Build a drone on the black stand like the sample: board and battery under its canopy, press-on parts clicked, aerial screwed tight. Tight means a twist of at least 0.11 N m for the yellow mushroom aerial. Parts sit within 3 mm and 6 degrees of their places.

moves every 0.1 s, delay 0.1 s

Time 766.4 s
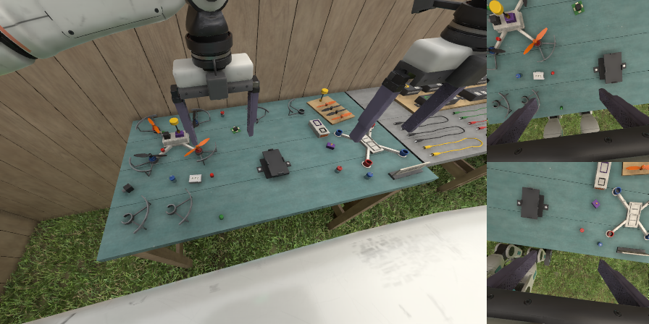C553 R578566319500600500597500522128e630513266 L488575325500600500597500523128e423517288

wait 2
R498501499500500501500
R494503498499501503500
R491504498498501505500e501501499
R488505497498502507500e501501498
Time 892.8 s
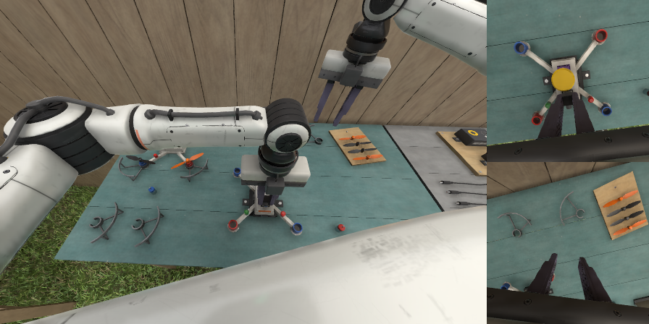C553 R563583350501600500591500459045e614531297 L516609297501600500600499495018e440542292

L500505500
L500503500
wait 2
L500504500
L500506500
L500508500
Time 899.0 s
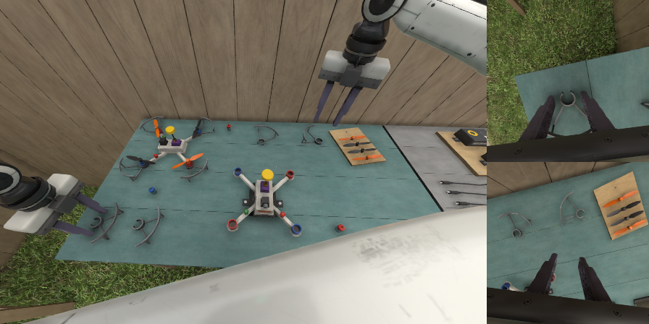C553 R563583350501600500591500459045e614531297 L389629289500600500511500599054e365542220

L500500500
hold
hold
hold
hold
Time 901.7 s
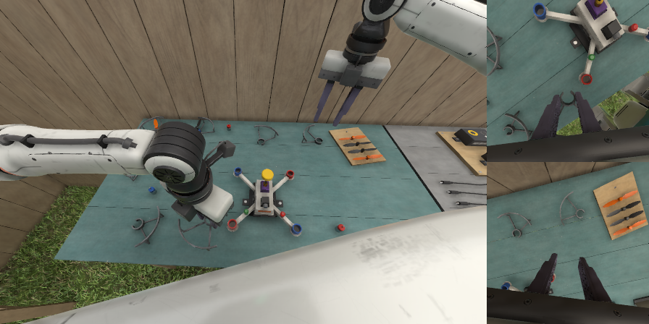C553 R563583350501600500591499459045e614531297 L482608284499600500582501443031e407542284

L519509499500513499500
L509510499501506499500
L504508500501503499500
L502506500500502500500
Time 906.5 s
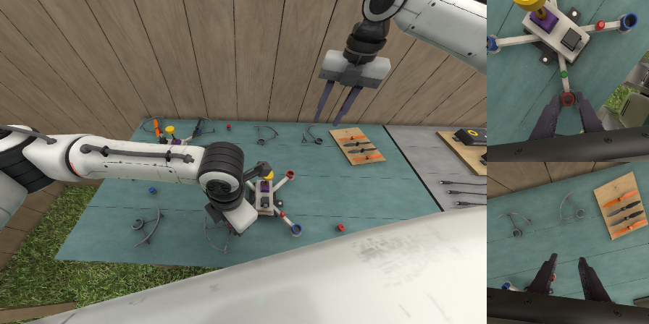C553 R563583350501600500591500459045e614531297 L492619284500600497565498424044e417549287

hold
hold
R491507505500500500511 L500486500
R481516510500501500500 L496473500500502500500
R471525515 L479467499500505500500
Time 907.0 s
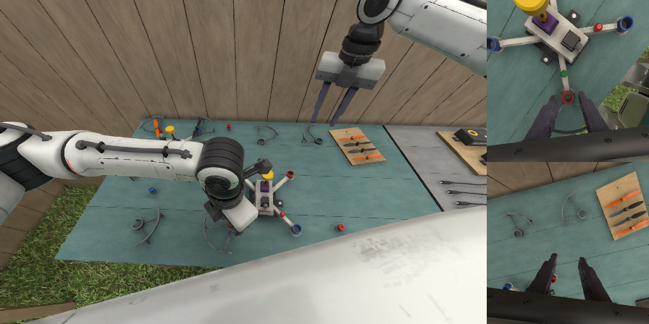C553 R560585352500600500591500459045e613531298 L492615284500600497565498424044e417547288

R464530518500502500500 L462467497500508500500
R459534520500502500500 L448471496500510500500
R457536522501502501500e464509523 L441477496500511500500
R456537523501502501500e458511522 L438480495500512500500
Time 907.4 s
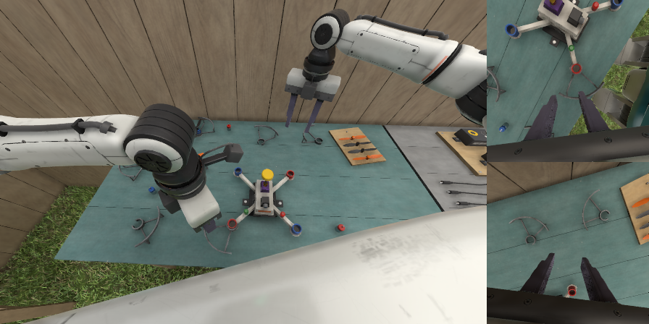C553 R544599360501600499590499456056e601535308 L474601283500600498555498416044e403540281

R457536523501502500500 L438480495500512500500
R460534520501502500500 L438480495500511501500
R466529518501502500500 L438481495500511501500
R474521514 L438480495500512501500
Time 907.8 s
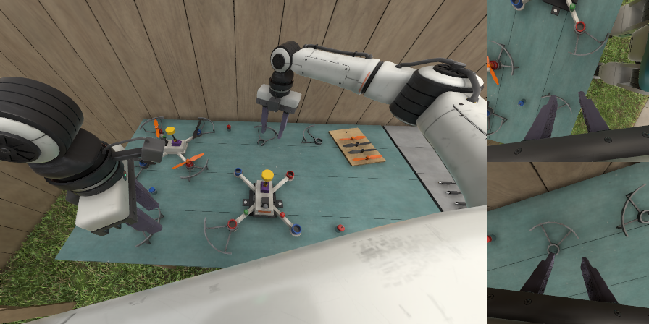C553 R526615369501600499588499453056e582542316 L447593281500600499539499408044e379536260

R483514509501501501500 L437480495500512501500
R492507505 L438480496500511500500
L439480496500511500500
R500499501501500500500 L442484496500512501500
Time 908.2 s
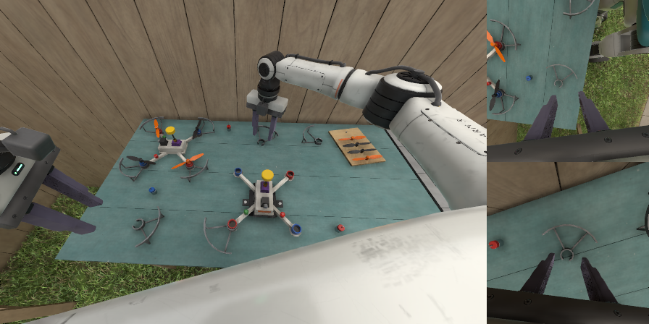C553 R520620372500600499588500452056e571545318 L420584279501600499523499403044e367534232

L449491496500511501500
L465503497500508501500
L481512499500504501500
L492510500
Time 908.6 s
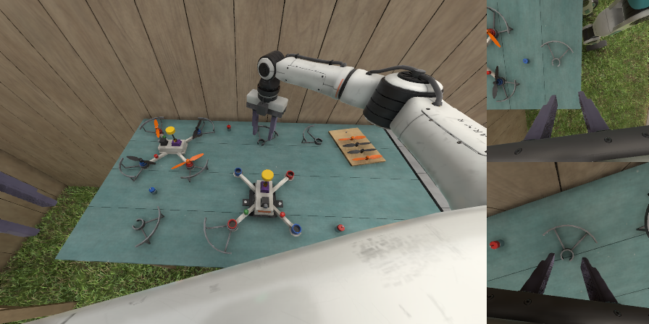C553 R520620372500600500588500452056e572545318 L401582277501600500509500400044e365534215

hold
hold
hold
R499507499
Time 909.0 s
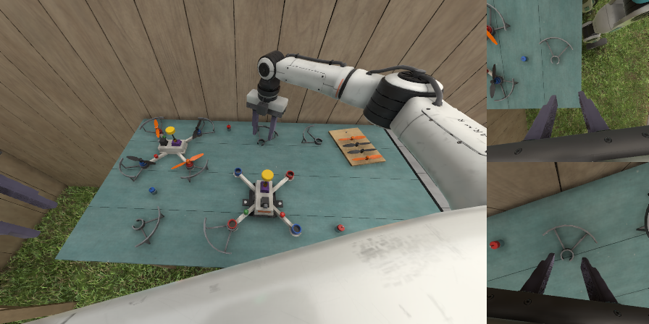C553 R520620372500600500588500452056e572545318 L400584277500600500508500400044e365535214

R499513499
R499516499
R499515500
R499514500
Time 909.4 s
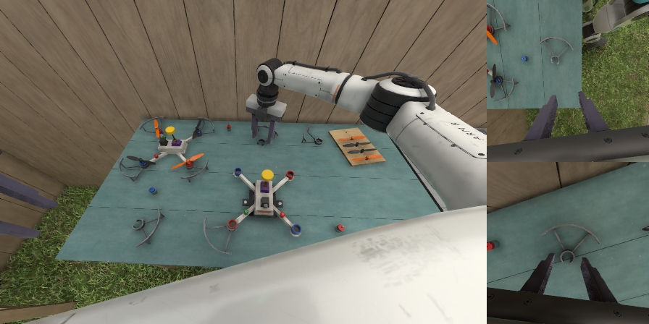C553 R520625372500600500588500452056e571547318 L400584277500600500509500400044e365535214

R500512500
R501508500
R500503500
hold
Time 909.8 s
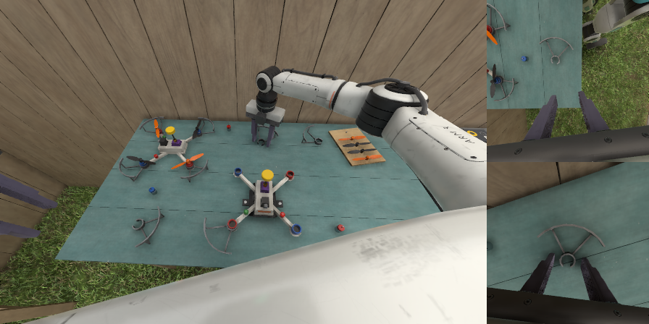C553 R520630372500600500588500452056e570550318 L400584277500600500509500400044e365535214

R500500500500500500466
hold
hold
hold
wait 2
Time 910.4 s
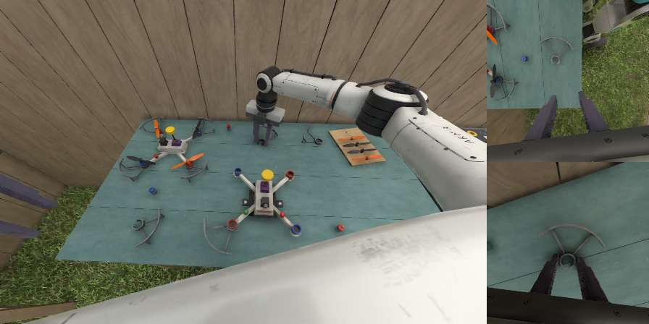C553 R520630372500600500588500452032e570550318 L400584277500600500509500400044e365535214

hold
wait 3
R501488498
R503476492500502500500e513487501
R510472477500506500500e529483498
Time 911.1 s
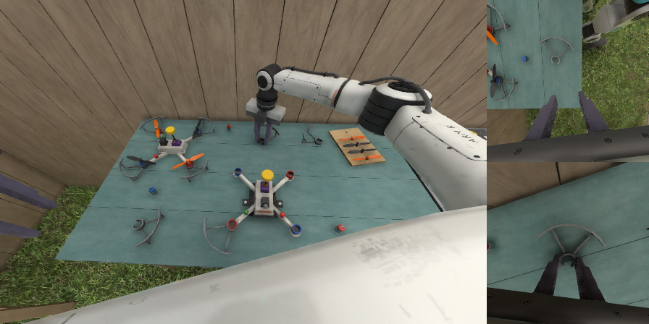C553 R520626371500600500588500452032e571549317 L400584277500600500509500400044e365535214

R517476461500509500500
R522480450499510500500
R524483445498511500500
R524484444498511500500e543493480
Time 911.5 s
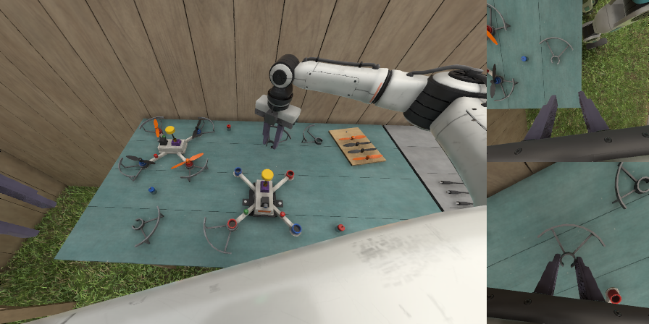C553 R527616354500600501580501441032e588543314 L400583277500600500509500400044e365535214

R523485444499511500500e538492479
R522489448499511500500e533494479
R520495455498511500500e526497481
R512503471498507500500
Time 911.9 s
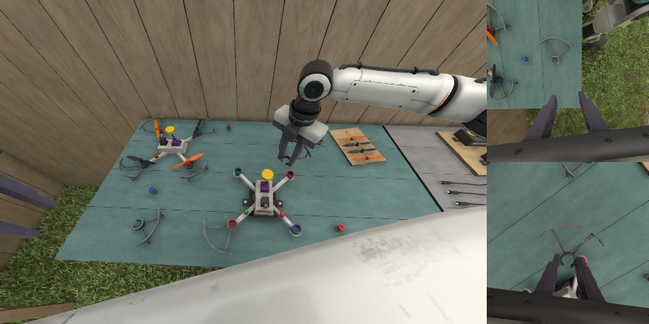C553 R537610331500600501569501428032e606540305 L400583277500600500509500400044e365534214

R505508487499503500500
R502509495
R502506497
R501504498
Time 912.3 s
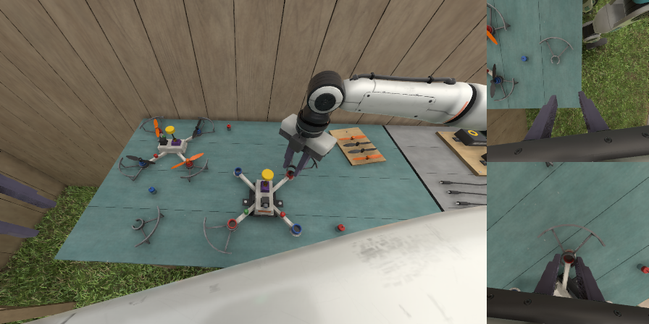C553 R540613325500600500566500425032e611541301 L400583277500600500509500400044e365535214

R500502499500501500500
hold
hold
R500501499500500499500
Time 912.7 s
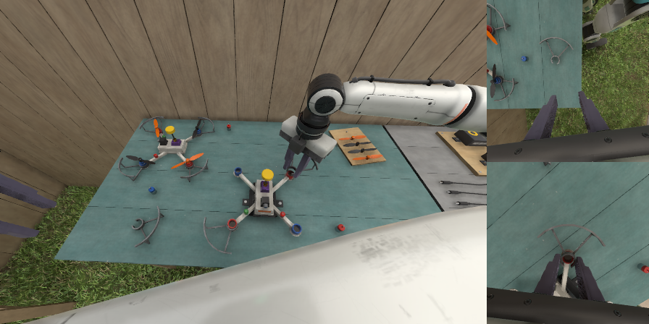C553 R540613325500600500565500424032e611541300 L400583277500600500509500400044e365535214

hold
R500501500500500499500
R500501500500501499500
R500502500
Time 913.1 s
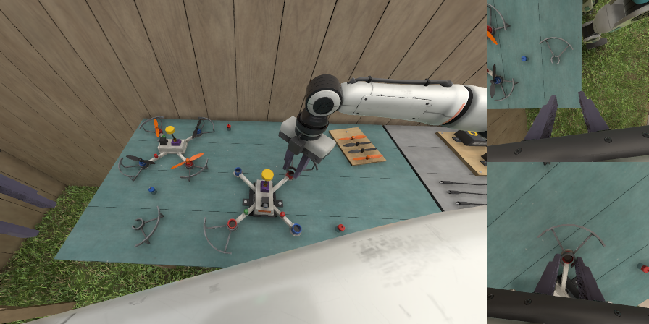C553 R540614324501600500565499424032e610541301 L400583277500600500509500400044e365535214

hold
hold
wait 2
R500502500
R500505500
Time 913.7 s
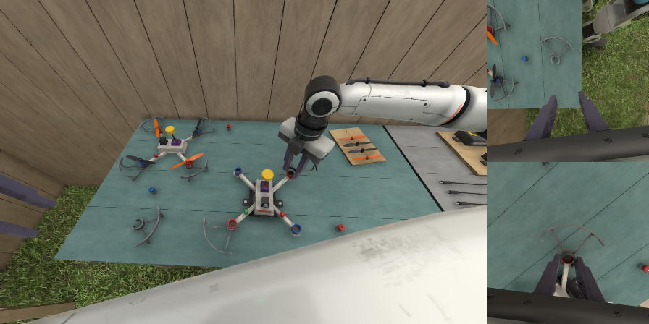C553 R540614324502600500565499424032e610541301 L400583277500600500509500400044e365535214

R499506500
R499505500
hold
hold
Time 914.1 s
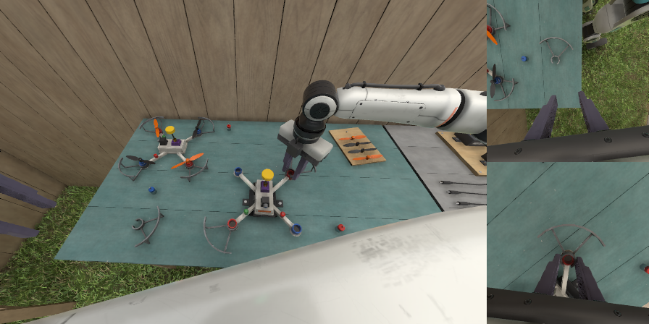C553 R539616324502600500564499424032e610542301 L400583277500600500509500400044e365535214

hold
R500503500
R500505500
R500506500
R500505500
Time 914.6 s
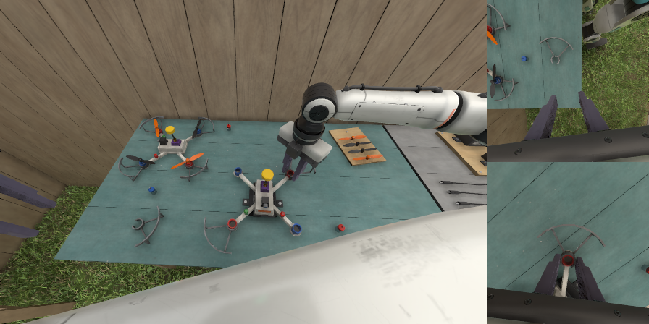C553 R539618324502600500564499424032e609543301 L400583277500600500509500400044e365535214

R500503500
R500501500500500500513
hold
hold
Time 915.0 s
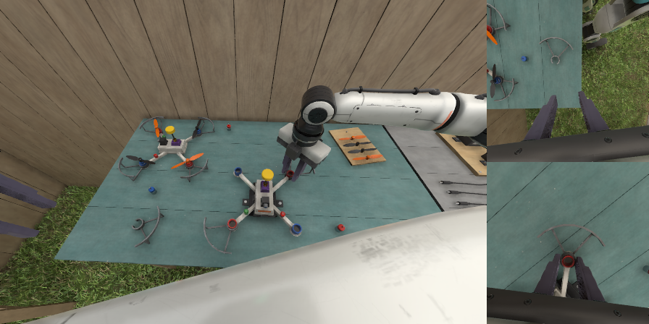C553 R539619324502600500565499424032e609543301 L400583277500600500509500400044e365535214

hold
hold
hold
R500489500
R502476502500498499510
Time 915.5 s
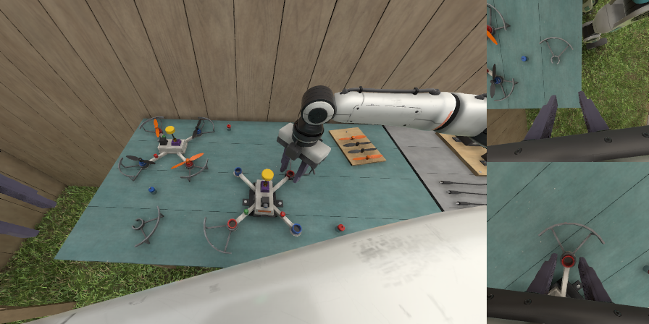C553 R539619324502600500565499424045e609543301 L400583277500600500509500400044e365535214

R510468510501492499500
R517468519501484499500
R520479523502473498500
R520493524504464497500e510492492
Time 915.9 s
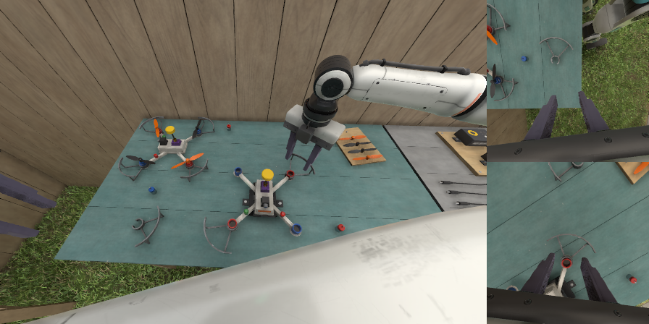C553 R544606330503600502577499436055e611539300 L400583277500600500509500400044e365535214

R525502530505460498500
R531506537505459499500
R534508540505459499500
R535508542506458500500
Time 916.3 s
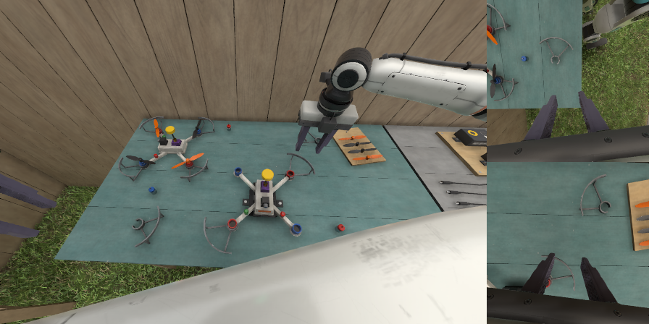C553 R556607344501599510600500491055e617537295 L400583277500600500509500400044e365535214

R535508542505458501500
R534508542505459501500
R531508538505459502500
R526509533505460503500
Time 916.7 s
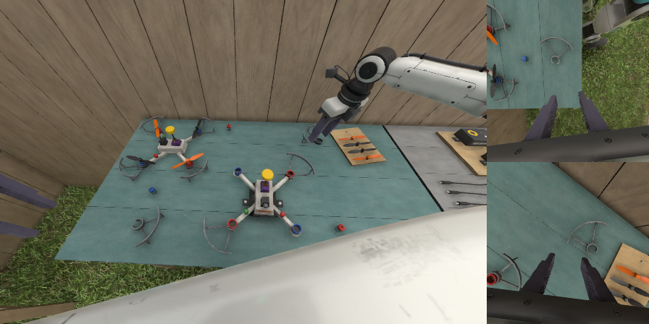C553 R572610362491598515586501551055e620539290 L400583277500600500509500400044e365535214

R521511527504467503500e495503505
R517513520503476502500e492502510
R510515513502485501500
R505516507502491500500
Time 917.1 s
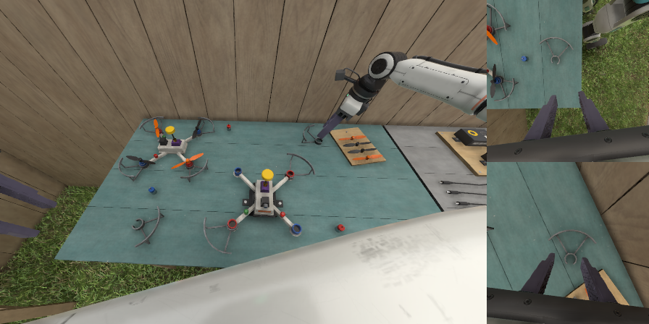C553 R581615373480597513556501583055e618541293 L400583277500600500509500400044e365535214

R502510503
hold
R500500500
hold
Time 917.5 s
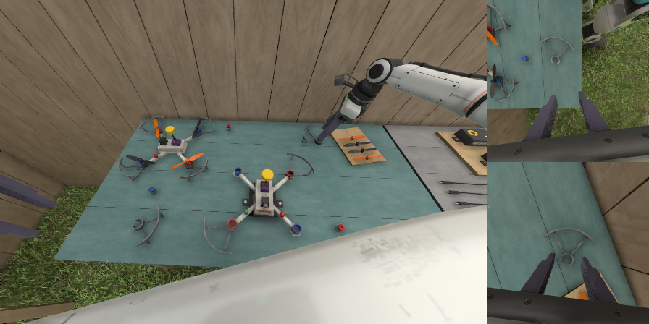C553 R581619374479597513551500586055e617542294 L400583277500600500509500400044e365535214

R500501500
R500506500
R499512500
R499516500
R500517500
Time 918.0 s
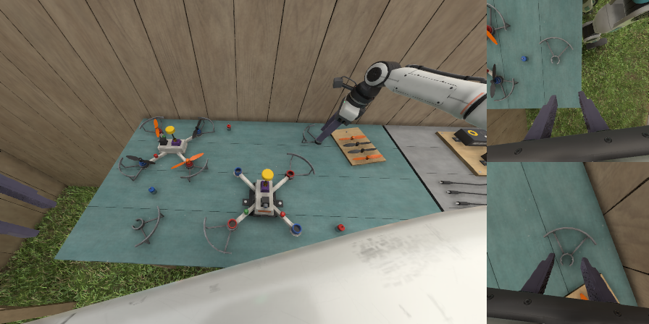C553 R581621374479597513552500586055e617543295 L400583277500600500509500400044e365535214

R500514500
R499511499
R500506500
hold
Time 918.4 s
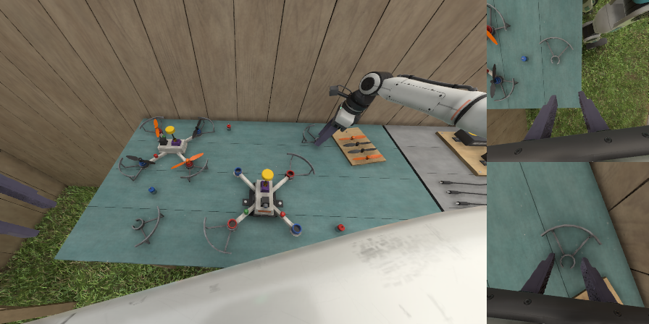C553 R581628374479597513552500586055e616545295 L400583277500600500509500400044e365535214

R500501500
R500500500500500500466
R500500500
hold
hold
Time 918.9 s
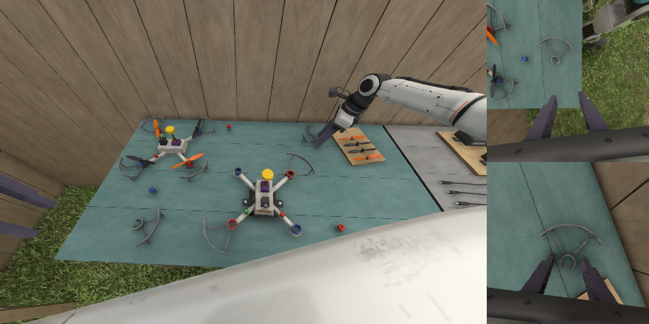C553 R581628374479597513552500586053e616546295 L400583277500600500509500400044e365535214

hold
hold
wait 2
R500488499500497500500
R499474498500493500500
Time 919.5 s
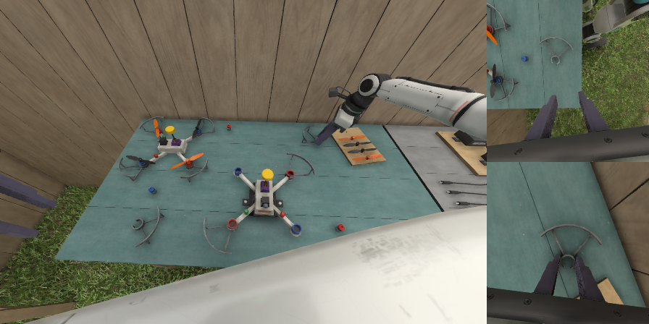C553 R581628374479597513551500586032e616546295 L400583277500600500509500400044e365535214

R496461492500488500500
R491455485499483500500
R487459474499479500500
R483467466499475500500
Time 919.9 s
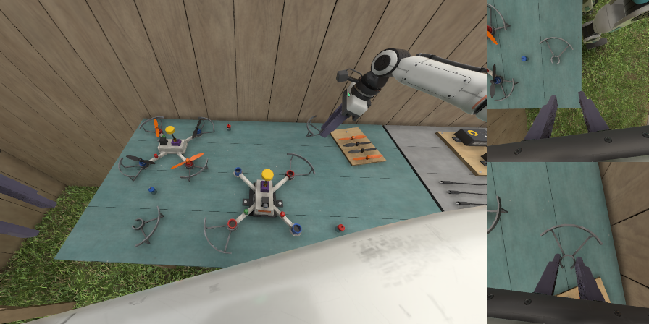C553 R578611369477597508532499595032e618541293 L400583277500600500509500400044e365535214

R484480466500468500500e507490493
R485490468499461500500
R482497463499458500500
R479500455499458501500
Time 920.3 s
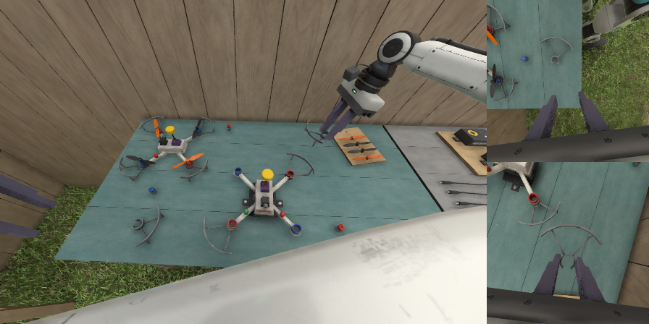C553 R571603354477597496481500598032e621537290 L400583277500600500509500400044e365535214

R477501449500459501500
R475502445500459500500
R474503443499458500500
R475503444499458500500
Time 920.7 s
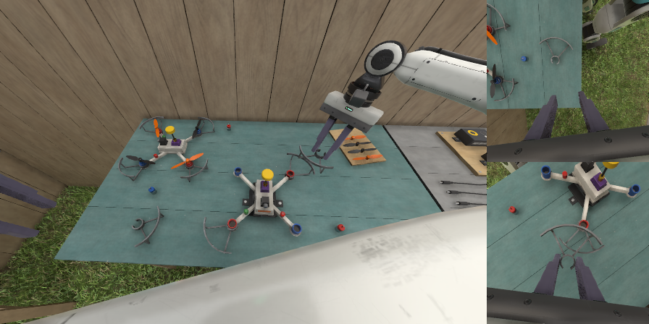C553 R561603331484597483426499568032e623538287 L400583277500600500509500400044e365535214

R475503445499458500500e494500508
R475503445499459500500e491499512
R475503445499459500500e486501517
R475503446499458500500
